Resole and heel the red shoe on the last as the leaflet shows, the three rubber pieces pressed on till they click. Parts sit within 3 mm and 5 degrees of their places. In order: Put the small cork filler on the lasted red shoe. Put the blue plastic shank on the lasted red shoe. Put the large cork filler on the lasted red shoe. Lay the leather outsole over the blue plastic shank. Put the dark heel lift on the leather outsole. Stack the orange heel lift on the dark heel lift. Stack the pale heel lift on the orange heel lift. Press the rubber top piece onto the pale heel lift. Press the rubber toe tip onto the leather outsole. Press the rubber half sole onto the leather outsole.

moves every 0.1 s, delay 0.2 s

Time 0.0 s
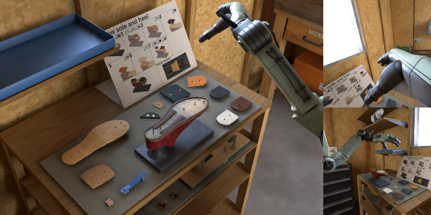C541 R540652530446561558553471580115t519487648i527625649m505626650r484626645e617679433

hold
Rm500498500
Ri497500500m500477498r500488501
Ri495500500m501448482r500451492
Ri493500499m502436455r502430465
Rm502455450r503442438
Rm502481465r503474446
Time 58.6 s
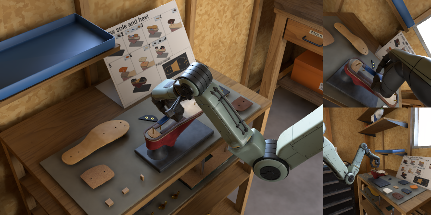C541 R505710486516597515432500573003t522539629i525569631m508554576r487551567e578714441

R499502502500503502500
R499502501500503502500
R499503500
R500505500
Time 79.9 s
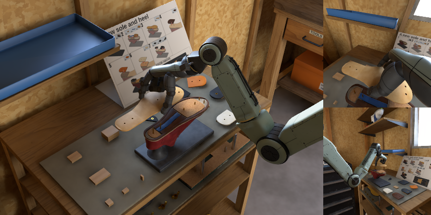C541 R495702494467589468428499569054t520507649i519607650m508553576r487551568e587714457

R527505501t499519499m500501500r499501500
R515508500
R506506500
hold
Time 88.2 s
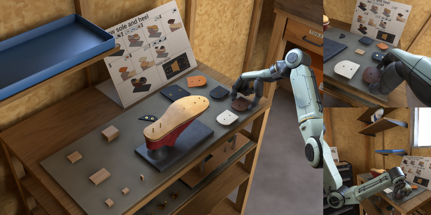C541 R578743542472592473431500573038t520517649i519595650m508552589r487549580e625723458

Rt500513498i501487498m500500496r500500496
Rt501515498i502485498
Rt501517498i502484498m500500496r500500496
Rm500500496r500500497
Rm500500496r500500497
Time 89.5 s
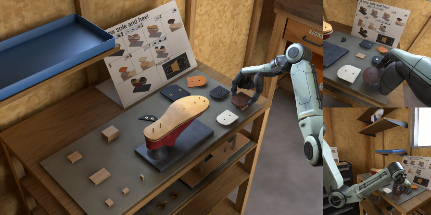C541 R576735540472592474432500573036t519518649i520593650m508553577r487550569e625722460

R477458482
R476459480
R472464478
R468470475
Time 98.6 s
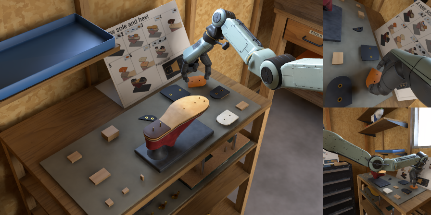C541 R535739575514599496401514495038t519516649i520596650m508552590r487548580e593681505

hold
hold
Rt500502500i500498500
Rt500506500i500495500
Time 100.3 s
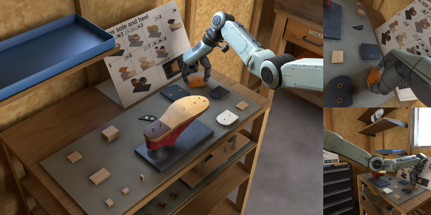C541 R535741575514599496401514495034t520519649i520592650m508552580r487549572e592681505

R500494500m500501498r500501497e500494500
R500489500e500488500
R500484500e500483500
R501480500m500501499r500501499e500481500
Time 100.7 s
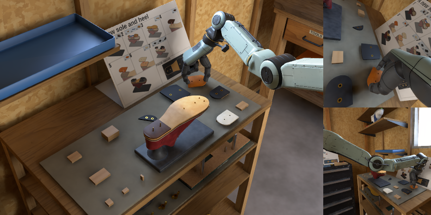C541 R535740574514599496401514495034t520520649i520593650m508553577r487550569e592680505

R500476500e500480500
R500476500e500481500
R500479500e500481500
R500481500e500481500
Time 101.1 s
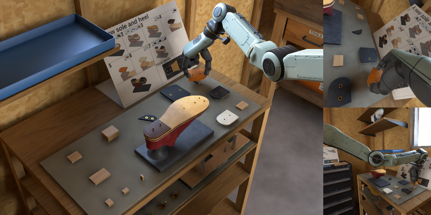C541 R535731575514599496401514495034t520520649i520593650m508554576r487551567e592672505

R500482500e500481500
R500481500e500481500
R500481500e500481500
R500482499e500482500
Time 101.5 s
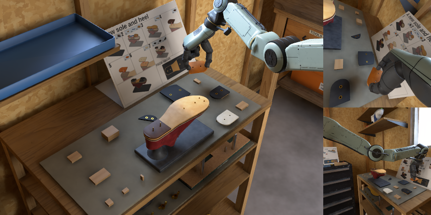C541 R535722575514599496401514495034t520520649i520593650m508554576r487551567e592664505

R500482499e500482499
R500480500e500481500
R500480500e500481500
R500481500e500481500
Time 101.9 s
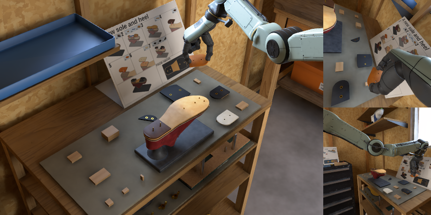C541 R535714574514599496401514495034t520520649i520593650m508554576r487551567e592655505

R500482500e500481500
R500482500e500481500
R500482500e500481500
R500481500e500481500
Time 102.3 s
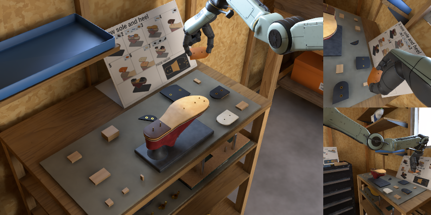C541 R535705575514599496401514495034t520520649i520593650m508554576r487551567e592647505

R500481500e500482500
R500483500e500482500
R500483499e500482499
R500480500e500481499
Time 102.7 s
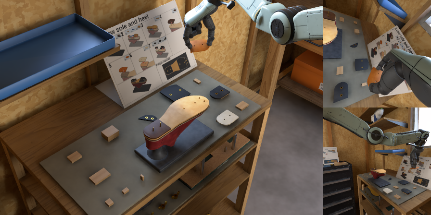C541 R535696575514599496401514495034t520520649i520593650m508554576r487551567e592637505

R500481500e500481500
R500481500e500481500
R500481500e500481500
R500482500e500481500
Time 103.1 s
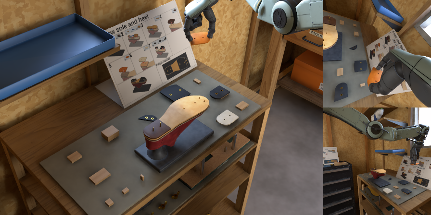C541 R535689575514599496401514495034t520520649i520593650m508554576r487551567e592630505

R500484500e500481500
R500487500e500482499
R500491500e500487499
Re500494499
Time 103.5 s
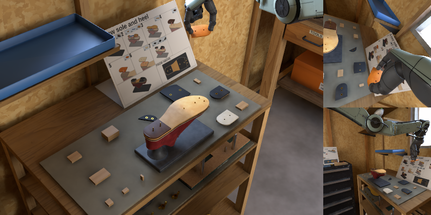C541 R535681575514599496401514495034t520520649i520593650m508554576r487551567e592622505

R500499499
hold
hold
R499499497500503500500
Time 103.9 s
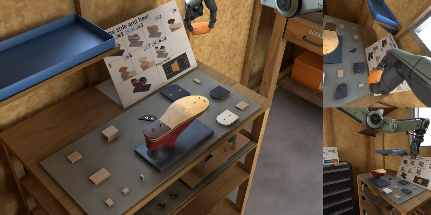C541 R535679574514599496401514495034t520520649i520593650m508554576r487551567e592618505

R497500492500507500500
R494503486500510501500
R492504481499513501500
R491505477499516501500
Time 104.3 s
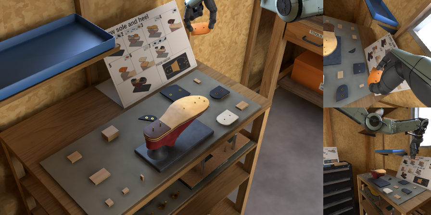C541 R535679573514599495401514500034t519520649i520593650m508554576r487551567e593622503

R490506475499517501500
R490506474499518502500
R490506475499518502500
R490507475498518501500
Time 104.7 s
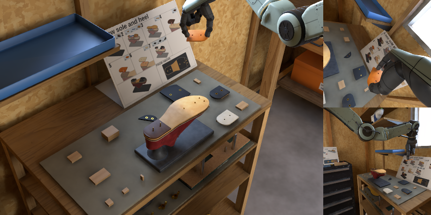C541 R531681563511599491404512523034t519520649i520593650m508554576r487551567e594635491

R489506474498518501500
R489506474499518502500
R490507474500518502500
R490506474500518501500
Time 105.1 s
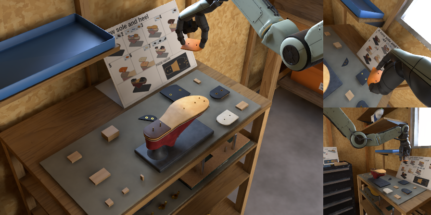C541 R526684552505599487414511549034t519520649i520593650m508554576r487551567e596645478

R490506474499518501500
R489506474499518502500
R489507474500518502500
R490507474500518502500
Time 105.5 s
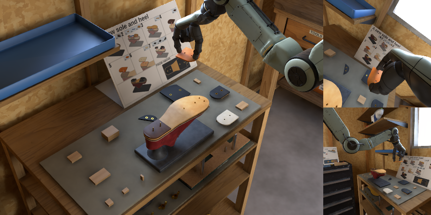C541 R521686540499599486431509572034t519520649i520593650m508554576r487551567e597652465

R490506474500518502500
R490506474500518501500
R490506474500518501500
R489507474501518501500
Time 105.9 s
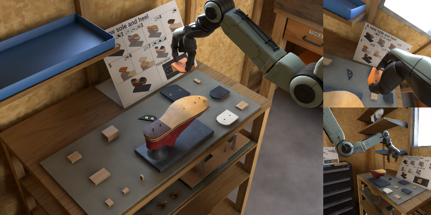C541 R515690527491599488457507590034t519520649i520593650m508554576r487551567e598657453

R489506473501518502500
R489506473500519502500
R490506474500519501500
R489506474501518501500
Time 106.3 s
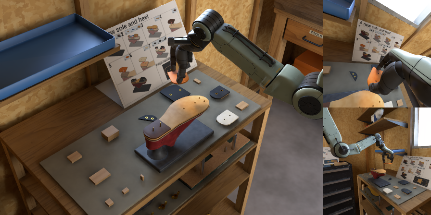C541 R511692517486599492480505598034t519520649i520593650m508554576r487551567e598659447

R489507473501518501500
R489506473501518501500
R489506473501518501500
R489506474501518501500
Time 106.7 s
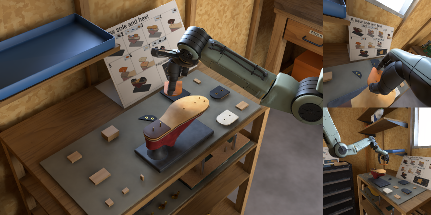C541 R506695506482598498509504600034t519520649i520593650m508554576r487551567e594658442

R489506474501518501500
R489506473501518501500
R488507473501518500500
R489507474501518500500
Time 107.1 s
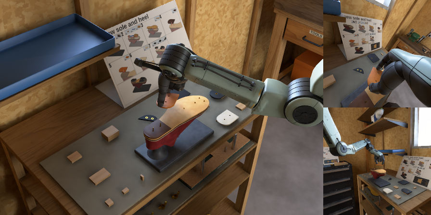C541 R501698494480598506537502593034t519520649i520593650m508554576r487551567e587656438

R489506475501518500500
R490506477500516500500
R491507480500513500500
R495509487500509500500
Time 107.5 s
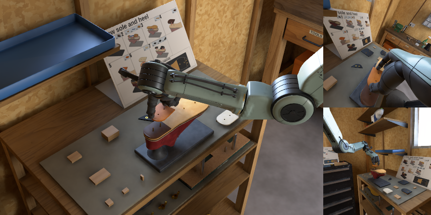C541 R496701483482597514561500579034t519520649i520593650m508554576r487551567e576651435

R498509493500505500500
R499506497
hold
hold
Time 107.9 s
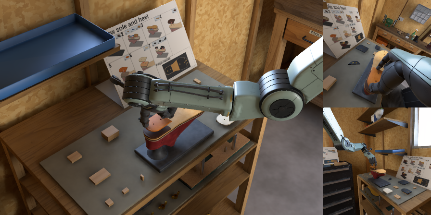C541 R493705477484597517572499569034t519520649i520593650m508554576r487551567e568646433

hold
hold
R501502501501500501500
R501503502502500502500
R501504501501500502500
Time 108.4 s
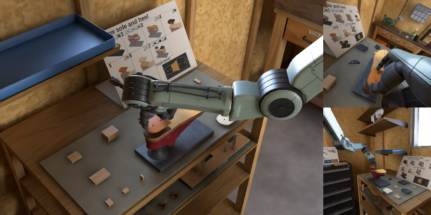C541 R493705476484597517572500569034t519520649i520593650m508554576r487551567e568646433

R500505500501500502500
R500506500
R500507500
R500508500
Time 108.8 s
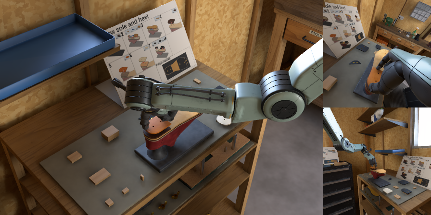C541 R494707477482596519573500569034t519520649i520593650m508554576r487551567e570647433

R500507500
R500504500
hold
hold
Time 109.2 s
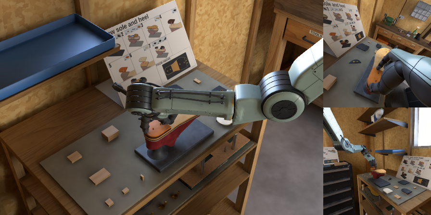C541 R493710477482596519573500569034t519520649i520593650m508554576r487551567e570647433

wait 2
R500500500
Rt501510499
Rt501507499i501493499m500499503r500499503
Rt500501500i500499500m500498508r500498506
Rt500496500i500503500m500500509r500496509
Ri500504500m500500507r500497508
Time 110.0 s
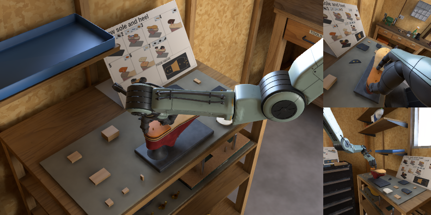C541 R494710477482596519573500569034t520520649i520593650m508553578r487551569e570647433

Rt500495500i500505500m500500507r500500507
Rt500498500
Ri500501500
R500499501
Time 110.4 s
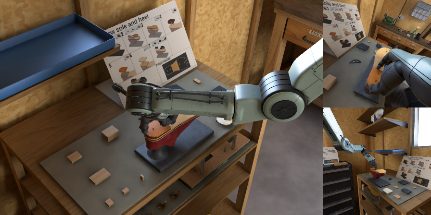C541 R493711477482596519573500569040t520516649i520597650m508552588r487548579e570647433

R500497500i500499500
R500496500
R500497500
hold
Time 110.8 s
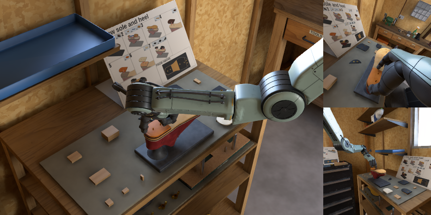C541 R493710477481596519573500569040t520515649i520597650m508553590r487549580e570647433

hold
hold
R501492500
R503485501t500498500i500502500
R512486502t500495500i500505500
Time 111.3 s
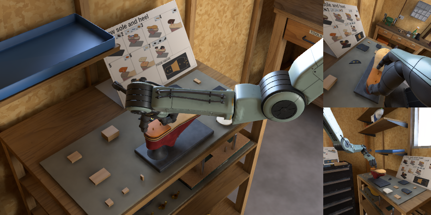C541 R493709477482596519573500569040t520515649i520597650m508553590r487549580e570647433

R524491504t500492500i500509500
R536495508501500501500t500490500i500510500
R545498510502500501500t500491500i500508500
R551499512
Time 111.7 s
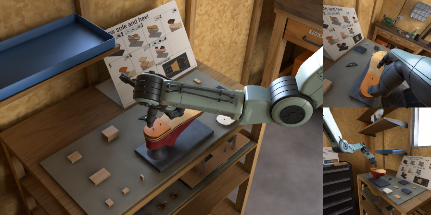C541 R501703478481596519572501569050t520509649i520604650m508553590r487549580e576651433

R552500515502500501500
R552500519
R551500521502501501500
R548501524502501501500
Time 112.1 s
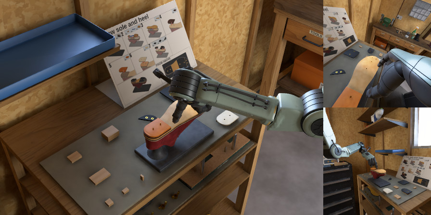C541 R523703484479595521572501569060t520502649i520610650m508553590r487549580e597660432

R547503527
R543508531502500500500
R539516533503500501500
R531526532503501501500
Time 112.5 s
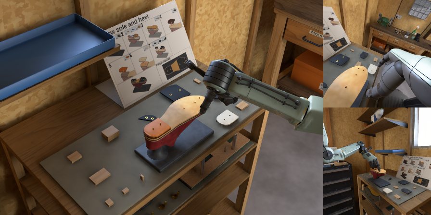C541 R544703495477595522572501569060t520502649i520610650m508553590r487549580e616664431

R523535531503501501500
R515541530503500501500
R510544527502500501500
R506540522502501501500
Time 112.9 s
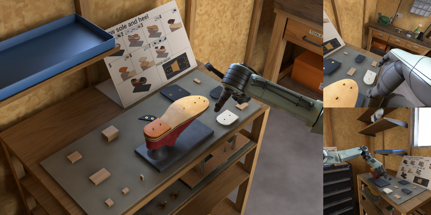C541 R558718511476594525572500569060t520502649i520610650m508553590r487549580e626665428

R504533516
R502524510501500501500
R501517505
R500509502501500500500
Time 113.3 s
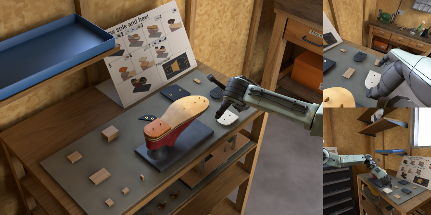C541 R560732519475593527573500569060t520502649i520610650m508553590r487549580e624665430

hold
hold
hold
hold
R500506499
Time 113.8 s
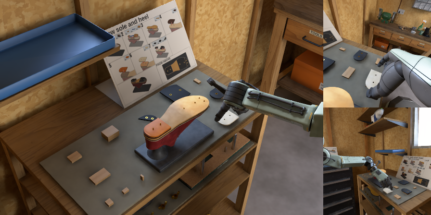C541 R560735520474593528573500569060t520502649i520610650m508553590r487549580e623665430

R500511499
R500513500
R500514500500500501500
R500512500
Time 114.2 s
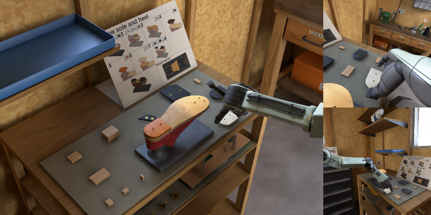C541 R560739519475593528573500569060t520502649i520610650m508553590r487549580e622665431

R500509500
hold
R499501500
hold
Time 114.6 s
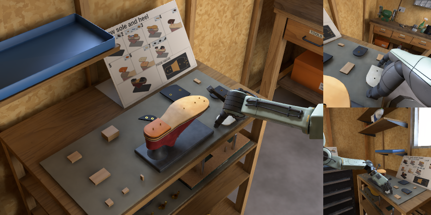C541 R560743519474592528573500569060t520502649i520610650m508553590r487549580e621665431

R500500500t500504500i500497500
Rt500507500i500494500
Rt500510500i500491500
Rt500505500i500497500
Rt500504500i500496500m500500499r500500499
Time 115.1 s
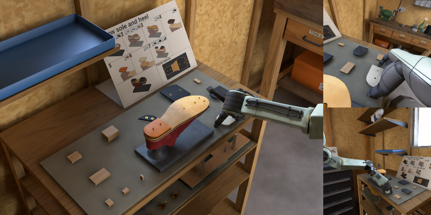C541 R560743519474592528573500569055t520505649i520607650m508553590r487549580e621665432

Rt500509500i500491500m500500496r500500496
Rt500515500i501485500
Rm500500496r500500496
Rt501517499i502484499m500500496r500500497
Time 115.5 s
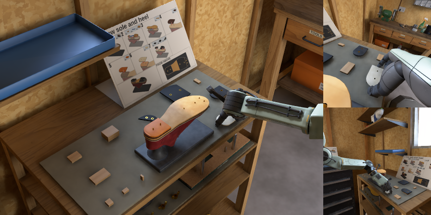C541 R560743519474592528573500569048t520510649i519602650m508553588r487549578e621665432

Rm500500496r500500497
Rm500500496r500500497
Ri501485499m500500496r500501497
hold
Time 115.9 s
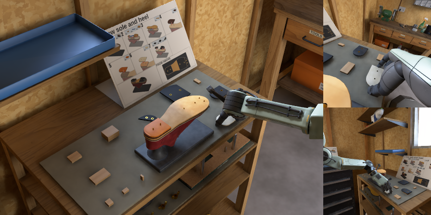C541 R560743519474592528573500569047t520510649i520601650m508553583r487549574e621665432

R500496500m500500497r500501497
R500488500m500501497r500501497
R499478496
R498469489
